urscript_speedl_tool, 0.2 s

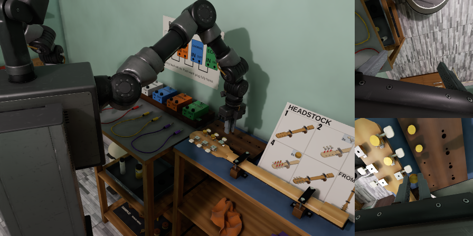R 247 704 1044, 0 100 0, 83 0 56, 17. L -477 618 1103, 0 100 0, -94 0 -33, 110. Base. Camera 829, 2 53 85, 100 -3 0

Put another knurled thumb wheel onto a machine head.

speedl(in_tool([0.005, -0.071, -0.013, 0.00, 0.00, -2.08]), a=5) # right
rq_move(255) # right
speedl(in_tool([0.000, 0.000, 0.000, 0.00, 0.00, 0.00]), a=5) # left
rq_move(0) # left
set_base([0.000, 0.000, 0.00])
